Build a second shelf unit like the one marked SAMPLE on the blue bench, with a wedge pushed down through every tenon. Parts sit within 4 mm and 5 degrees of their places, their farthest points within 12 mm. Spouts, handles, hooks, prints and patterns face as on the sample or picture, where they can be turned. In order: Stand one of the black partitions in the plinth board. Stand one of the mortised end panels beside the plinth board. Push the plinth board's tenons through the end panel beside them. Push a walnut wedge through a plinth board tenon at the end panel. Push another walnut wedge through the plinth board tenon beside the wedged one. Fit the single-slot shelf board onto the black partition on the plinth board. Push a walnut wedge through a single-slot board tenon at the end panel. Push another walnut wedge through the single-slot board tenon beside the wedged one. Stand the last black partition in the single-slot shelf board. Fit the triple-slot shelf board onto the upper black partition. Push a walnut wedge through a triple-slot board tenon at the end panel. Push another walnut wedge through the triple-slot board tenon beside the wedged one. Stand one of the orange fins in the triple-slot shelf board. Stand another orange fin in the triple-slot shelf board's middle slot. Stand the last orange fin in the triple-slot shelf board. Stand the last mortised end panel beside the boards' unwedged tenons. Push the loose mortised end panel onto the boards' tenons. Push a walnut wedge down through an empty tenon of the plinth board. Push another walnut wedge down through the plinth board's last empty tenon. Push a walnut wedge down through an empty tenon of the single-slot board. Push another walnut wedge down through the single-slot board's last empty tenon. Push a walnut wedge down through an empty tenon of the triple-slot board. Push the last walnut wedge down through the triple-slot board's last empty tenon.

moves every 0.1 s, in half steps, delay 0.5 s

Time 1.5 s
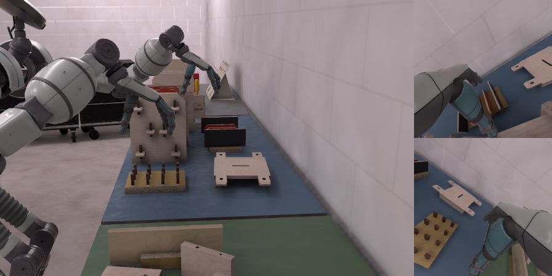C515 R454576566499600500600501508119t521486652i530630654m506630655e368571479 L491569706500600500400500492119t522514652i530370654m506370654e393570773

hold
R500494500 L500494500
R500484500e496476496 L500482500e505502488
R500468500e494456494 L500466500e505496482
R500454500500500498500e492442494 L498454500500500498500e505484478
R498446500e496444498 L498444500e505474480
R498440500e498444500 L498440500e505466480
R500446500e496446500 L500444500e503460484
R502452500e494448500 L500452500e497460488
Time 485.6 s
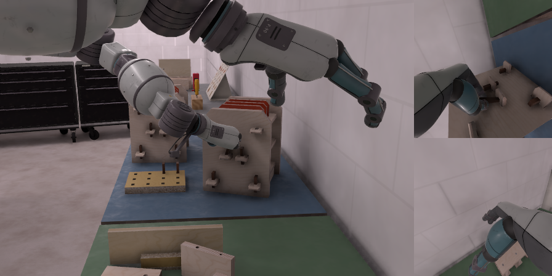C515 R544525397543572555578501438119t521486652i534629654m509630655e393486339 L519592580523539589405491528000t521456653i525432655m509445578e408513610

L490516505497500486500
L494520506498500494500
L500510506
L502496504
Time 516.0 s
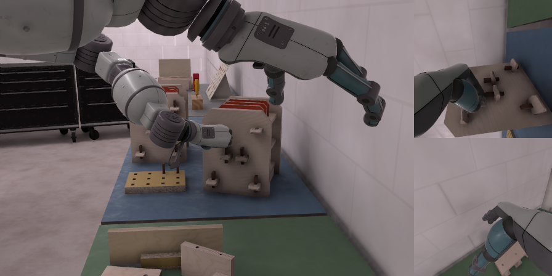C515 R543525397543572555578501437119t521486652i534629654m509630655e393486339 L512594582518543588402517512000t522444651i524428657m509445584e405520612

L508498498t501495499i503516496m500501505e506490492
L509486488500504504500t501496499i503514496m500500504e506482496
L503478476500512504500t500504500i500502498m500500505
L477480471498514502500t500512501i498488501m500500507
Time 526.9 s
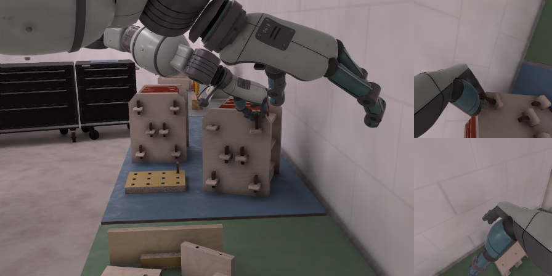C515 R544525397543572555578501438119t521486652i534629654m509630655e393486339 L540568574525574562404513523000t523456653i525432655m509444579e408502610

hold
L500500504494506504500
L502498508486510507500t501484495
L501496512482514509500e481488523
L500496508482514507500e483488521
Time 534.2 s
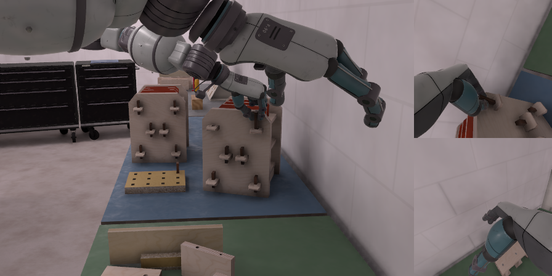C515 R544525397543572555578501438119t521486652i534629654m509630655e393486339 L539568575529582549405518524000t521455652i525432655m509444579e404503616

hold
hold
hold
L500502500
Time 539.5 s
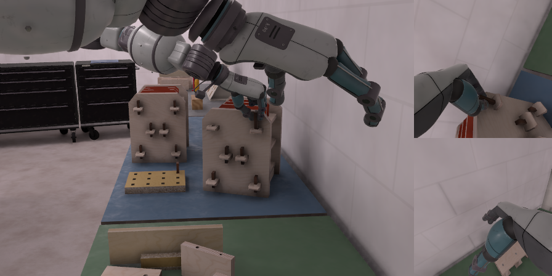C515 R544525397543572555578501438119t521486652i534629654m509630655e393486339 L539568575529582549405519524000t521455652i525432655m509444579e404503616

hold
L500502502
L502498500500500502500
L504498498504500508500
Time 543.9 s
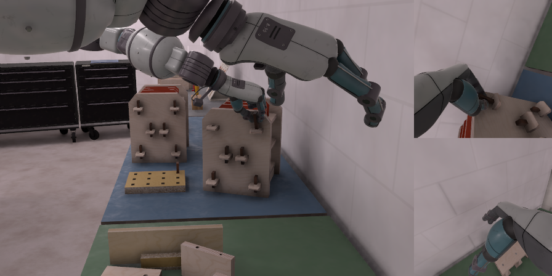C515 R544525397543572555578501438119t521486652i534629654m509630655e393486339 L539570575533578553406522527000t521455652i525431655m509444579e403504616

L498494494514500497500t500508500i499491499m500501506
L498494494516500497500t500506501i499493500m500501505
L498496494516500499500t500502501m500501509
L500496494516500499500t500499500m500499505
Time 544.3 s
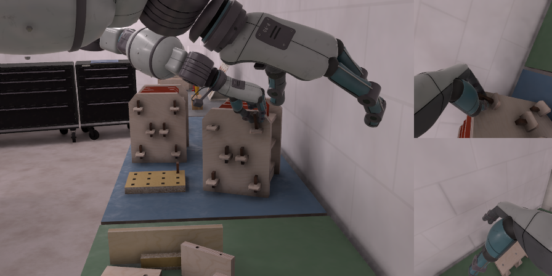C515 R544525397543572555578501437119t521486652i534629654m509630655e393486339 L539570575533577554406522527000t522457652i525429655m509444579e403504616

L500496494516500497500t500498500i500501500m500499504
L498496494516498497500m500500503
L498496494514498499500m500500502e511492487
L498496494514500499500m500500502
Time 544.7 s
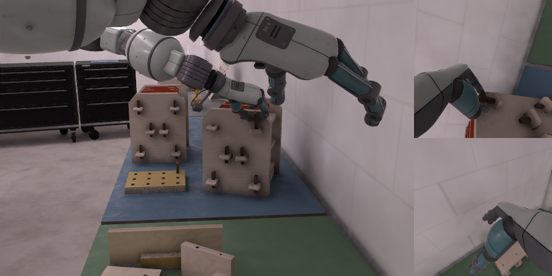C515 R544525397543572555578501438119t521486652i534629654m509630655e393486339 L539569575535571562407520529010t522464653i524422654m509445584e405504614

L498496494516500497500m500500502
L498498494516500497500
L498496494516500499500m500501501
L498490496514498499500
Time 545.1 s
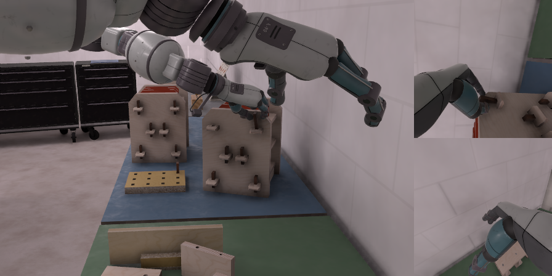C515 R544525397543572555578501437119t521486652i534629654m509630655e393486339 L539568574536563569407518531009t521463653i524422655m509445590e407504612

L496484492512496499500t500498500
L494478492506494498500t500495500i500504500
L492474494502494500500t500495500e506482492
L490480499t500495500i500504500
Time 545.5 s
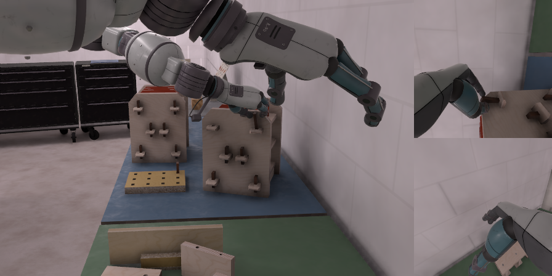C515 R544525397543572555578501437119t521486652i534629654m509630655e393486339 L538566573537554575407517533008t521462653i524422655m509445592e409503609

L490490503t500496500i501504500
Lt500496500i501504500
Lt500496500i501504500
L500500500t500496500i500504500
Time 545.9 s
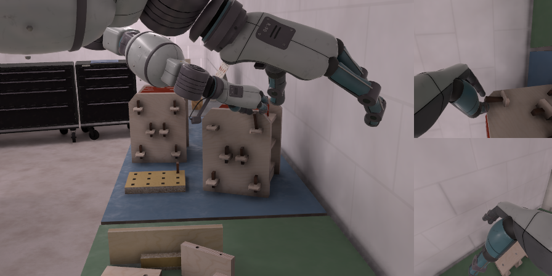C515 R544525397543572555578501437119t521486652i534629654m509630655e393486339 L537563572535548580406515532004t522459653i524424655m509446593e410501607

Lt500495500i500504500
Li500504500
Lt500498499i500502499
Lt500492497i501509497m500500498
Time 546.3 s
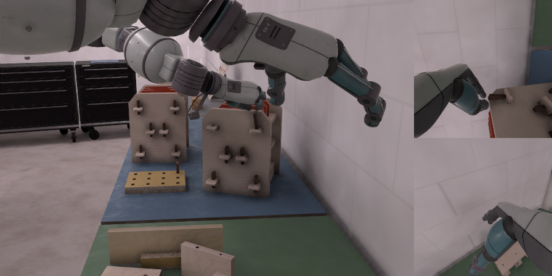C515 R544525397543572555578501438119t521486652i534629654m509630655e393486339 L536561572534548581406515531000t522455653i525428655m509446593e410499608

L498504500t500491497m500501496
L496508500t500496499i501504499
L496510502m500500496
L498508506m500500496
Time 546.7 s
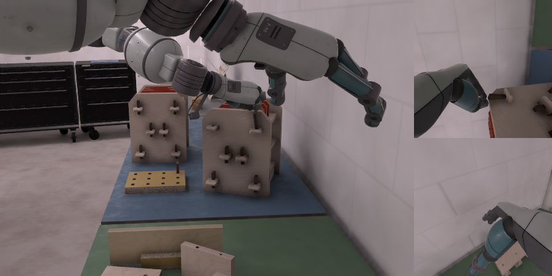C515 R544525397543572555578501438119t521486652i534629654m509630655e393486339 L536561572534548581406515531000t522450654i525432655m509446593e410499608

L502506508i500503499
L503504510t500497499m500499498
L505504512
L505504510
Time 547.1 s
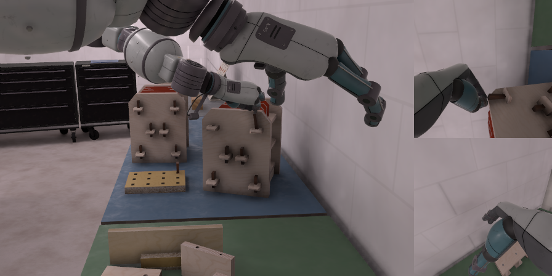C515 R544525397543572555578501438119t521486652i534629654m509630655e393486339 L535561572534548581406515531000t521450653i525434655m509446589e410500608

L506502508
Li501503499
hold
hold
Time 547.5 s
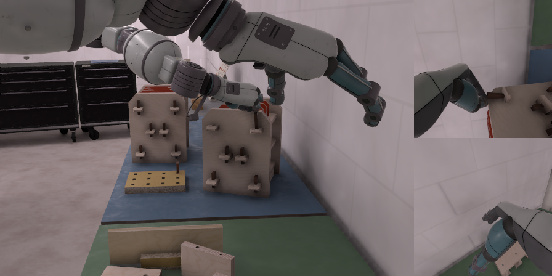C515 R544525397543572555578501437119t521486652i534629654m509630655e393486339 L535562573534548581406515531000t521450653i525433655m509446585e409500609

L502502498
L504502494
L504508496
L504512502
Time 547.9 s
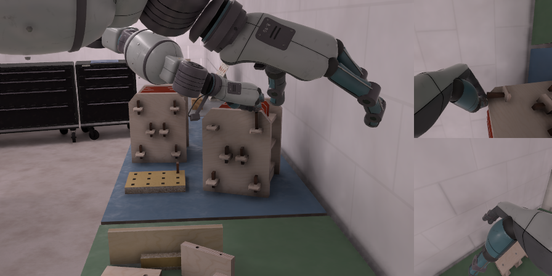C515 R544525397543572555578501438119t521486652i534629654m509630655e393486339 L536562575534548581406515531000t521450653i525433655m509445585e409500609

L504518508
L503522512
L503528512
L503532512500500502500t501492498i502511497m500500501
L503540510t501486495i503518494m500500499e504510496
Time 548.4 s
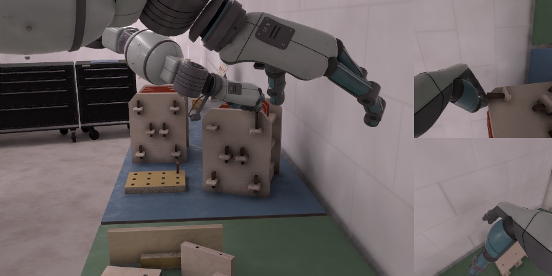C515 R544525397543572555578501438119t521486652i534629654m509630655e393486339 L537562574534548581406515531000t521450653i525433655m509445585e410501608

L503548510t502486495i504520493m500500497
L503554510t501494498i503514496m500500496
L501560512t500503500i501507498m500500496
L501568514
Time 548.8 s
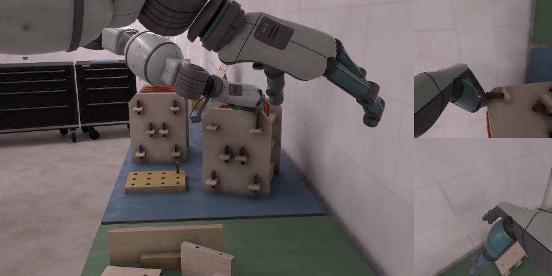C515 R543525397543572555578501438119t521486652i534629654m509630655e393486339 L537563575535547581406516531000t521449653i524430656m509445585e409502608

L505574514m500500501
Lt501495499i503517495m500500503
Lt502488496i505524492m500500502
Lt502487496i505526492m500500499
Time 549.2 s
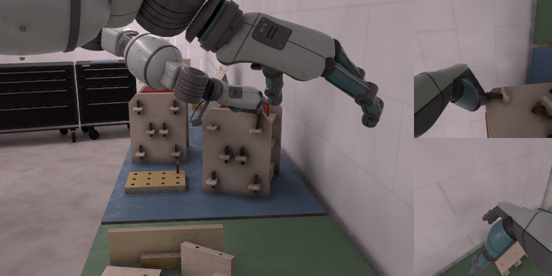C515 R542525396543572555578501438119t521486652i534629654m509630655e393486339 L537564575536546581407518531000t521444652i524428656m509445582e410503607

Lm500499497
R520512507500500502500 L516516507500500502500t501496499i504522493m500500497
Lt500501500i503517495m500501502
Lt500508501i502509497m500500507
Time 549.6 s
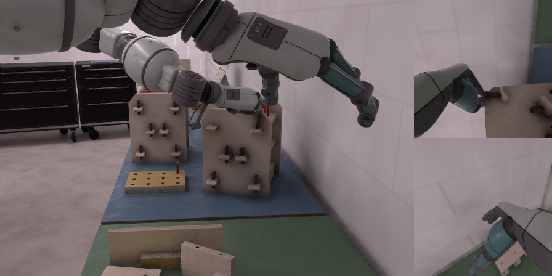C515 R541525396543572555578501438119t521486652i534629654m509630655e394486340 L536565575537544582407521531000t521446651i523424657m509445582e410505607

Lt499511502i501502499m500500507
Lt499510502i501500500m500500508
L500516504m500500507
L504514504t500502500i501502499
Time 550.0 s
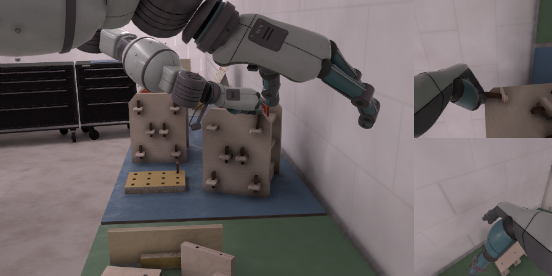C515 R542526396543572555578501437119t521486652i534629654m509630655e394487340 L537565575538543582408523531000t522440650i524426657m509444580e410506607

Li501504499
R504510502 L504512502i501505499
L500510502t500499501
L500508504i501504499
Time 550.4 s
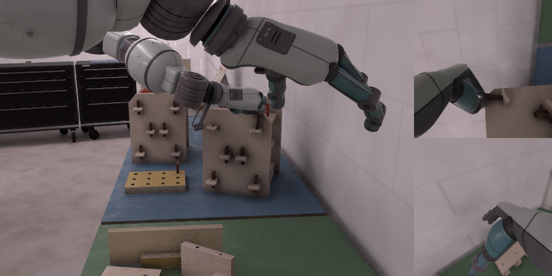C515 R544526397543572555578501437119t521486652i534629654m509630655e394487339 L538565575538544582408522531000t521451652i524428656m509445588e410505608

L500508504i501504498
Lt500499500i501505498
L498510504
L496512504i500505499
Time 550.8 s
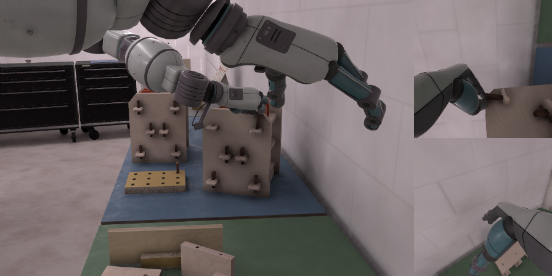C515 R544526397543572555578501438119t521486652i534629654m509630655e394486339 L539565575537544582407521531000t521453652i524430656m509445593e410505608

L494514504
L494514506
L492514506
L492514506
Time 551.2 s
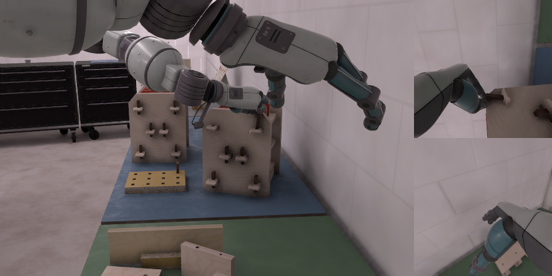C515 R544526397543572555578501437119t521486652i534629654m509630655e393486339 L539564575537544582407521531000t522453654i525431655m509445593e410505608

Le498496502
Li501507498
hold
Li501508497
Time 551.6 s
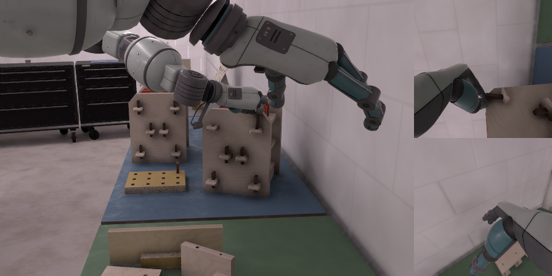C515 R544526397543572555578501438119t521486652i534629654m509630655e393486339 L538564575537544582407521531000t522452653i524430655m509445593e409505609

hold
L498514504
L496516504i501508498
L494518506
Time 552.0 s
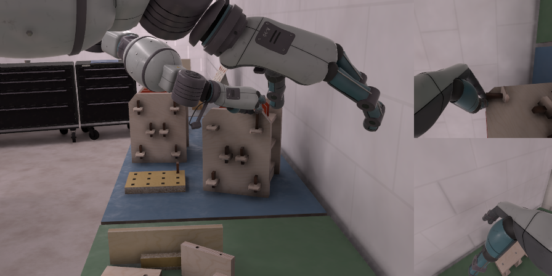C515 R544526397543572555578501438119t521486652i534629654m509630655e393486339 L537564575538544581407522531000t522452653i524430656m509445593e409504609

L494522506i502509497
L496526508
L496532508i502511497
L498536508i502511497
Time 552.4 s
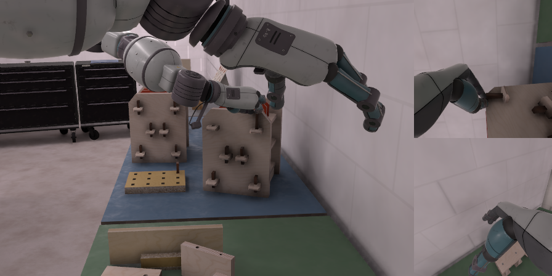C515 R544527397543572555578501438119t521486652i534629654m509630655e394486339 L537564576538544582407522531000t522452653i524430655m509445593e409504609

Li502512496
Li502514495
Li503515495
Li503516495
